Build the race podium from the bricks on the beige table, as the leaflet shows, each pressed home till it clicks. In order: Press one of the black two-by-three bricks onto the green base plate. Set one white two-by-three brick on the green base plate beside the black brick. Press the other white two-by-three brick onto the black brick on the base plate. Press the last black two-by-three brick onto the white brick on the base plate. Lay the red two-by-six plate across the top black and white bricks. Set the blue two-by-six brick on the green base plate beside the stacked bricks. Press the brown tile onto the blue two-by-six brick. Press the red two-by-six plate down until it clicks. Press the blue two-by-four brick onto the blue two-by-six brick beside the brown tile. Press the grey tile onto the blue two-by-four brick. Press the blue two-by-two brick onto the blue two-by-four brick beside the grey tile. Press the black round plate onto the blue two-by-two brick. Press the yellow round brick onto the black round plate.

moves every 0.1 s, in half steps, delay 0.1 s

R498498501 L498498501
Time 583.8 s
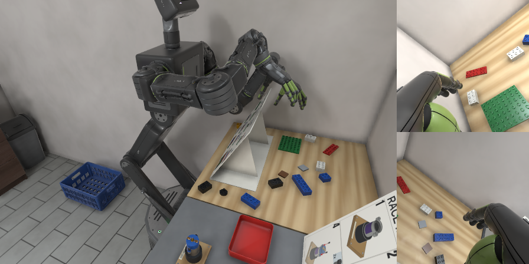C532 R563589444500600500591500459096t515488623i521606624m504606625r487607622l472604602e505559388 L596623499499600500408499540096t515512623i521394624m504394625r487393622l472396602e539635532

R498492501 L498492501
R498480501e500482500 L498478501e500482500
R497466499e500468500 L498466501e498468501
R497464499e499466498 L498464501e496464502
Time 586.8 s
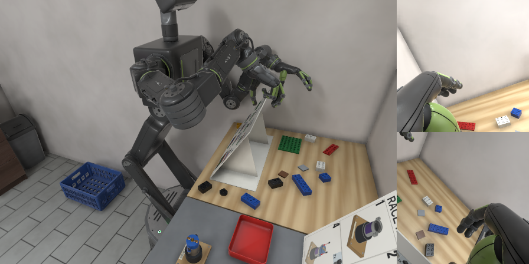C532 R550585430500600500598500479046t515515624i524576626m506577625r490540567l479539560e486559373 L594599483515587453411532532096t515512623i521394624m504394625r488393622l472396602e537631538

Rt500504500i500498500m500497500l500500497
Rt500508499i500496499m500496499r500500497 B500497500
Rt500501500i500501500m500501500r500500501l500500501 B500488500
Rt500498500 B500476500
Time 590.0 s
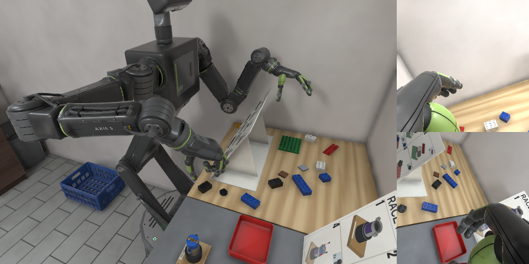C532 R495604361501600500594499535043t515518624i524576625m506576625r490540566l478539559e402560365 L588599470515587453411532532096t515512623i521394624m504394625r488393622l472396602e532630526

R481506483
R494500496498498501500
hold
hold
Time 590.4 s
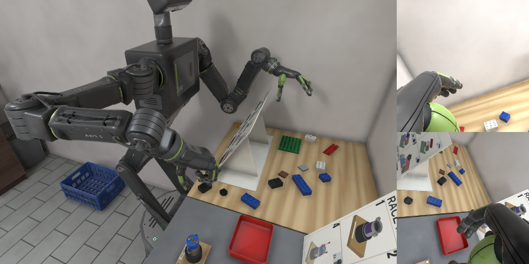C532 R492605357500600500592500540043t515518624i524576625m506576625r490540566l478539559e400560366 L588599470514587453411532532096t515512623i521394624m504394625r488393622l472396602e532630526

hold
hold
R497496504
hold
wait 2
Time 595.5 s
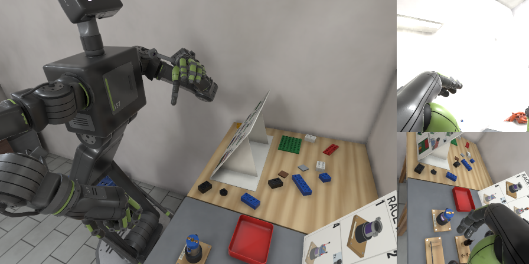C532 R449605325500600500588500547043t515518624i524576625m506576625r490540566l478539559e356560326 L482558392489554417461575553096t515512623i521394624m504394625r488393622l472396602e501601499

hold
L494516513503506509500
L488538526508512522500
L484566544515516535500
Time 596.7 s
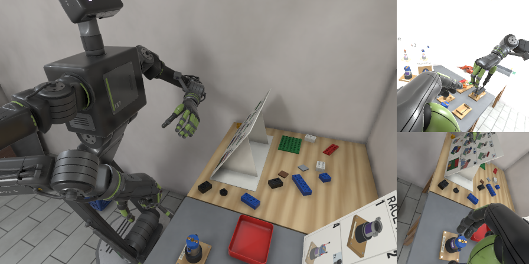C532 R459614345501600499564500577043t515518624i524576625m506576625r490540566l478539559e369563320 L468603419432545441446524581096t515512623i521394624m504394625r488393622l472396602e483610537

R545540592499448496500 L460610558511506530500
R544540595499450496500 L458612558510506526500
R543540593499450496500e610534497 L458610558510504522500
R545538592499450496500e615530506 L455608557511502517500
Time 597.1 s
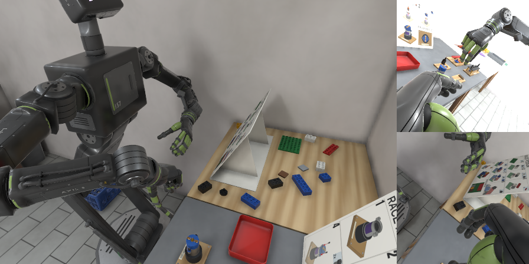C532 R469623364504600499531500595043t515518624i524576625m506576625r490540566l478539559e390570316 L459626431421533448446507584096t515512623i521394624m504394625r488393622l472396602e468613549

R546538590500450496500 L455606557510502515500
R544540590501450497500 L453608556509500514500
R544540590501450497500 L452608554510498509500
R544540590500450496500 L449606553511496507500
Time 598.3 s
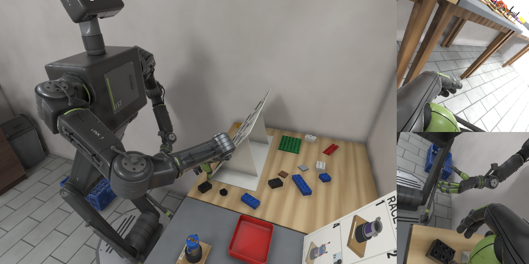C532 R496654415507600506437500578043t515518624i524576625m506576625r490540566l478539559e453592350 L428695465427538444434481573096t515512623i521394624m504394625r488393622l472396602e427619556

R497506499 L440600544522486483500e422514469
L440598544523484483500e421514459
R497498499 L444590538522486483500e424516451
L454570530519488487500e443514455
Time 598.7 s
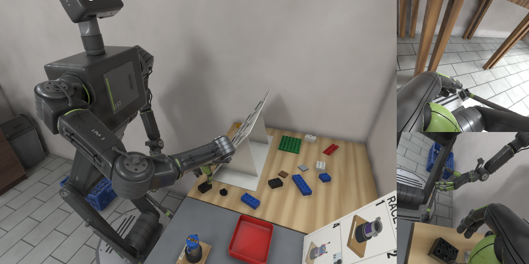C532 R496656416508599506437500577043t515518624i524576625m506576625r490540566l478539559e454593351 L416717474439554443424479561096t515512623i521394624m504394625r488393622l472396602e411623549

L471546519514492491500e465510468
L486522509
L496508501
L500500500
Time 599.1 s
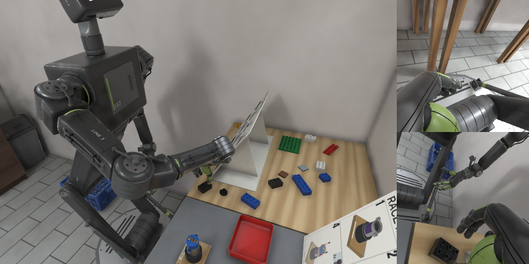C532 R496656416508599506437500577043t515518624i524576625m506576625r490540566l478539559e454593351 L411727478445562444420479556096t515512623i521394624m504394625r488393622l472396602e402625542

hold
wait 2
R499500498
R500500496 L499496498
hold
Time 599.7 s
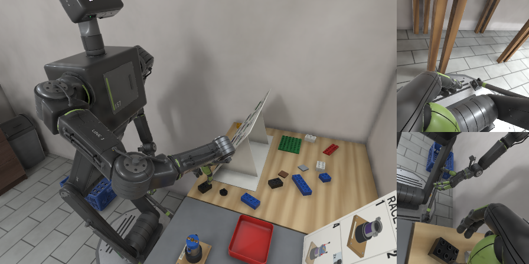C532 R496656415508599506437500577043t515518624i524576625m506576625r490540566l478539559e454593351 L411727478445562444420479556096t515512623i521394624m504394625r488393622l472396602e402625542

hold
hold
R498520501
R499540503
R499548503500502500500
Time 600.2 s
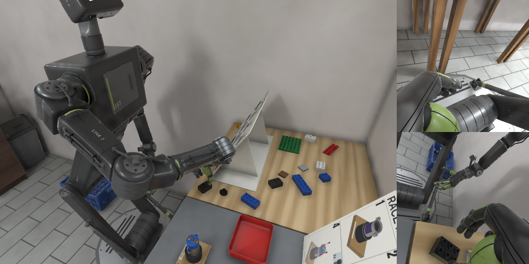C532 R496657415508599506437500577043t515518624i524576625m506576625r490540566l478539559e454594351 L411726478445562444420479556096t515512623i521394624m504394625r488393622l472396602e402625542

R500540500
R499524498
hold
hold
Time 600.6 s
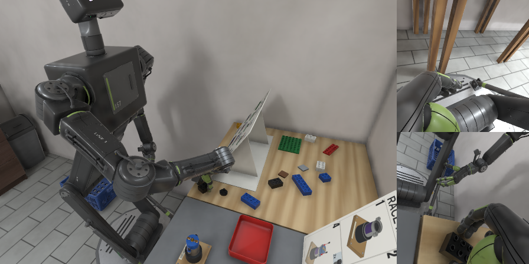C532 R496666415508599506437500578043t515518624i524576625m506576625r490540566l478539559e453599354 L411726478445562444420479556096t515512623i521394624m504394625r488393622l472396602e402625542

hold
Rt500505500i500495500m500495500
hold
Rt500505500i500495500m500495500
Rt500504500i500495500m500495500
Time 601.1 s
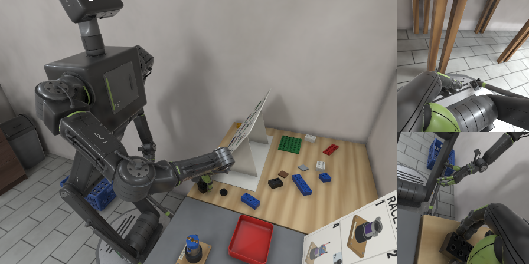C532 R496666415508599506437500578036t515521624i524572626m506572625r490540566l478539559e453599354 L411726478445562444420479556096t515512623i521394624m504394625r488393622l472396602e402625542

Rt500504500i500495500m500495500
Rt500504500i500495500m500495500
Rt500501500i500499500m500499500
Rt501513497i499494498m500495498r500500499l501500499
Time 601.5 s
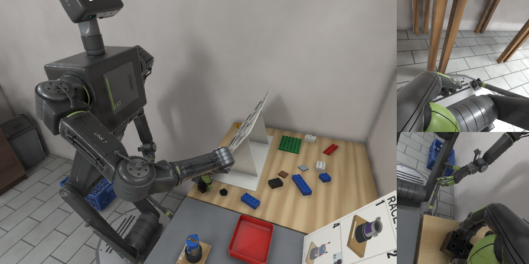C532 R496666415508599506437500578029t515523625i524567626m506568626r490540566l478539559e453599354 L411726478445562444420479556096t515512623i521394624m504394625r488393622l472396602e402625542

R500500500t502525492i498489496m500489495r500500497l501500497
Rt503533488i498484495m500485493
R498488501t503531488r500500497
R499468498t503531489i498483495m499484494r500500497l501500498
R498442490500502500500l501501498e499468475
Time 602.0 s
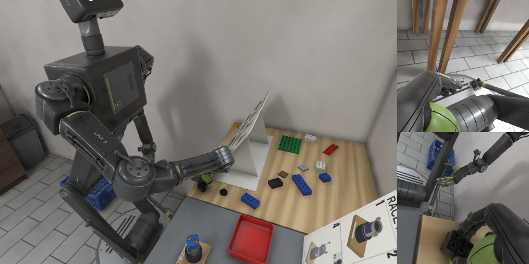C532 R496664416508599506437500578025t515526624i524567625m507567625r490540562l479539556e453598354 L411726478445562444420479556096t515512623i521394624m504394625r488393622l472396602e402625542

R495418476500508500500r500500497l500501498e491456459
R490416455500516500500e472456442
R484434427500526500500t503532488r500501497l500500498e450464429
R480450407501534502500e431472423
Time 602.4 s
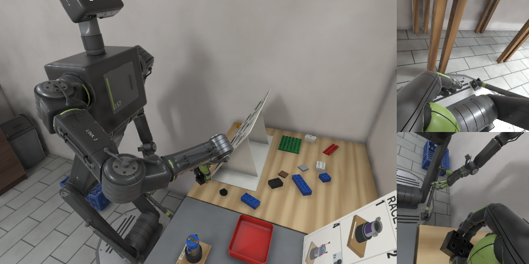C532 R495649409509599505444501583025t515526624i523566625m506566625r490540560l479540554e451591345 L411726478445562444420479556096t515512623i521394624m504394625r488393622l472396602e402625542

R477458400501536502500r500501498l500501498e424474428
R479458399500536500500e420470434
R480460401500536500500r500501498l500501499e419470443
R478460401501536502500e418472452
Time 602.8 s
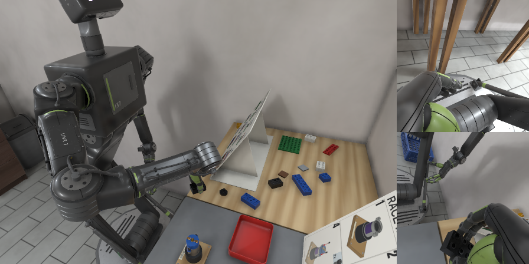C532 R490639387511599503468500595025t515526624i523566625m506566625r490541557l478541552e435584330 L411726478445562444420479556096t515512623i521394624m504394625r488393622l472396602e402625542

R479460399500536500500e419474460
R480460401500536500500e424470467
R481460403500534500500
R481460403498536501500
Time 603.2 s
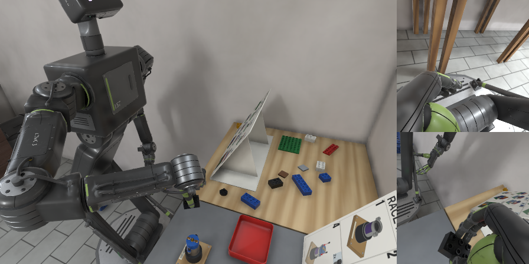C532 R486631365511599501495500600001t516541620i522558623m506558622r490542556l478541551e417578321 L411726478445562444420479556096t515512623i521394624m504394625r488393622l472396602e402625542

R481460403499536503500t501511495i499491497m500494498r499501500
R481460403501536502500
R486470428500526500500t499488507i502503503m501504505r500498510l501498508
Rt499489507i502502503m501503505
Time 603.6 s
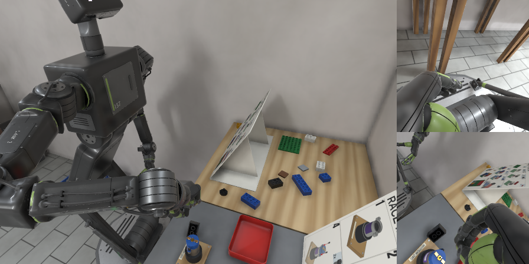C532 R481623344511599499521499598000t516548618i522555623m506552621r490542556l478541551e403573317 L411726478445562445420479556096t515512623i521394624m504394625r488393622l472396602e402625542

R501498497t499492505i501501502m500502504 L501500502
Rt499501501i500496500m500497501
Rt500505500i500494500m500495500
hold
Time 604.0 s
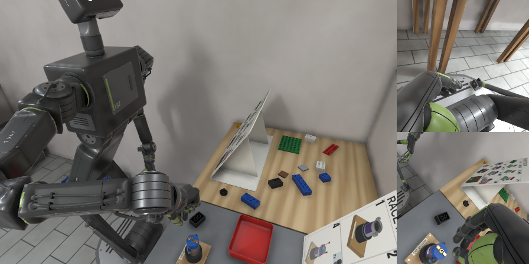C532 R481622343511599498523499597000t515540624i524555625m506554625r490540566l479539559e400572317 L411726478445562445420479556096t515512623i521394624m504394625r488393622l472396602e402625542

Rt501505499i499497499m500497499
Rt500505498i499500499m499497498
Rt500494501i501512502m499493492
Rt500477504i499529504m498486476
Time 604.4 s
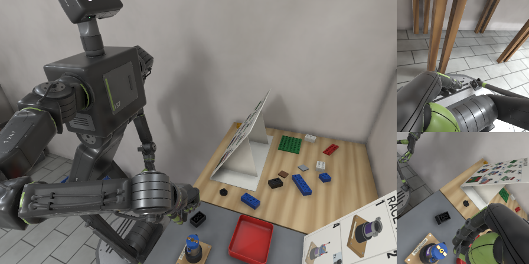C532 R481622343511599498523500597000t515542624i523553625m506551625r490540566l479539559e400572317 L411726478445562445420479556096t515512623i521394624m504394625r488393622l472396602e402625542

Rt498458502i494541501m499489461
Rt499457499i494536498m500497462
Rt500468496i495526495m501504476
Rt501482496i496513496m501503491
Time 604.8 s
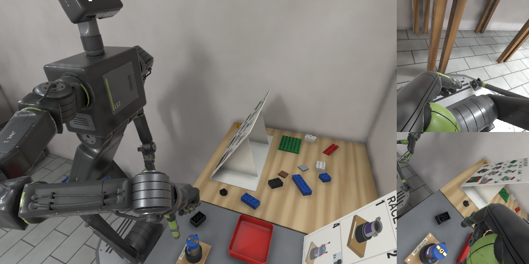C532 R481622343511599498523500597053t514500626i519597627m505540582r490540566l479539559e400572317 L411726478445562445420479556096t515512623i521394624m504394625r488393622l472396602e402625542

Rm501502497
Rm501502497
hold
R501504508499504496500t500511501i500489501
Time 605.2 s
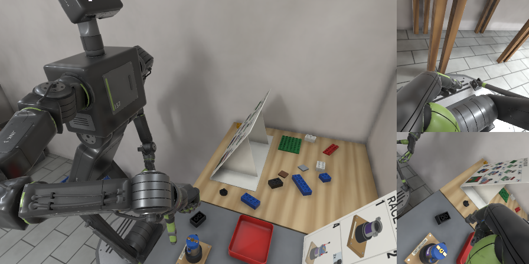C532 R481622343511599498523500597070t515488623i515604624m506543575r490540566l479539559e400572317 L411726478445562445420479556096t515512623i521394624m504394625r488393622l472396602e402625542

R503514520498508488500i500488501
R506528538492516479500t500514501i500487501
R506544557489524470500t500512500i500489500
R508550567487526464500t500505500i500495500
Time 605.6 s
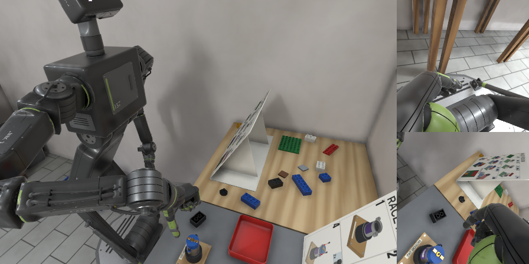C532 R482627348521598492532501595051t515501624i515591626m506543575r490540566l479539559e396573317 L411726478445562445420479556096t515512623i521394624m504394625r488393622l472396602e402625542

R509546563487524466500t500505500i500497500
R508538557487522471500t500505500i500497500
R507532548489518476500t500501500i500499500
R506528545490514478500t500505500i500495500m500500499
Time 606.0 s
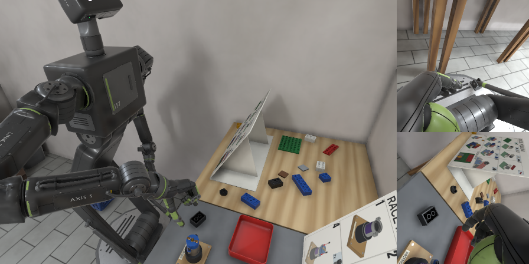C532 R485636360539589477548501588040t515509625i515585626m506543575r490540566l479539559e391574317 L410726478445562445420479556096t515512623i521394624m504394625r488393622l472396602e402625542

R506528540490514480500t500499500i499500500
R508528540489516481500t500505500i500495500
R510532543486516480500t500499500i500502500
R511538547485518478500m500500501
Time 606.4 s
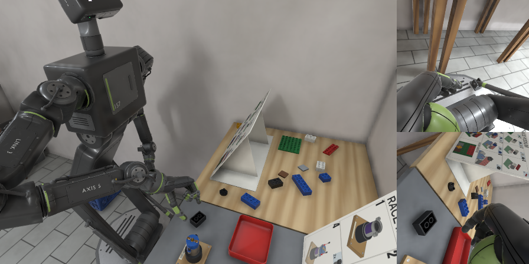C532 R486643368548581466557501582036t515511625i515581626m506543574r490540566l479539559e393582318 L411726478445562445420479556096t515512623i521394624m504394625r488393622l472396602e402625542

R512554549483522477500e531598538
R512562544483520478500
R509554529488512485500
R502538512
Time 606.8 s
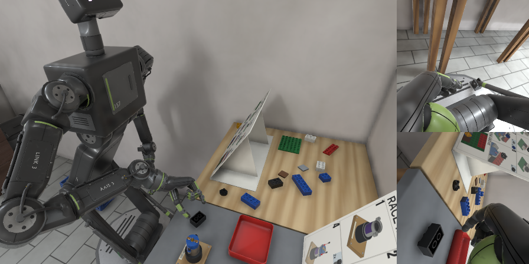C532 R488654377553569451568500573039t515510625i515584626m506543575r490540566l479539559e399601325 L411726478445562445420479556096t515512623i521394624m504394625r488393622l472396602e402625542

R501518502
hold
hold
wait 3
R504500500
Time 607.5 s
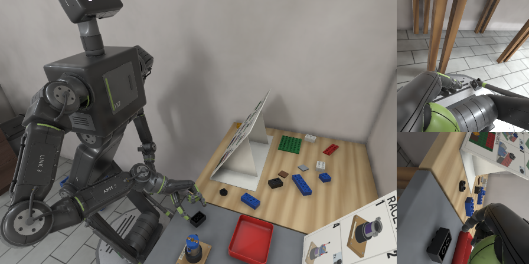C532 R488658378554567449569500573039t515510625i515584626m506543575r490540566l479539559e399606328 L411726478445562444420479556096t515512623i521394624m504394625r488393622l472396602e402625542

hold
hold
hold
R507510495
R512522493
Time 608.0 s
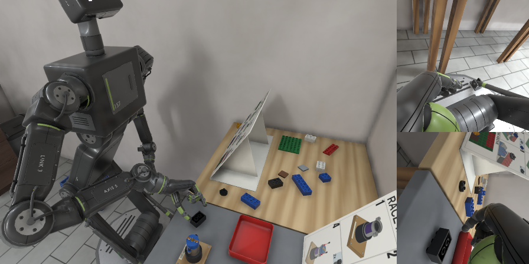C532 R489658378554567449569500573039t515510625i515584626m506543575r490540566l479539559e400606328 L411726478445562444420479556096t515512623i521394624m504394625r488393622l472396602e402625542

R511528494
R504530499
R500528500
R500522500
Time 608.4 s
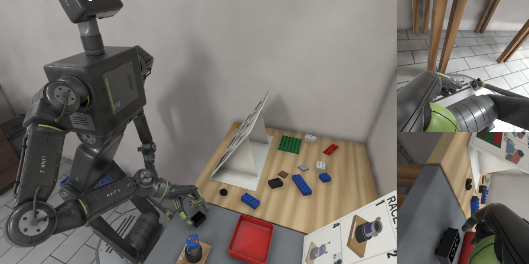C532 R490664377554567449569500573039t515509625i515584626m506543575r490540566l479539559e400608330 L411726478445562444420479556096t515512623i521394624m504394625r488393622l472396602e402625542

R502512499
hold
hold
R500500500t500504500i500496500
hold
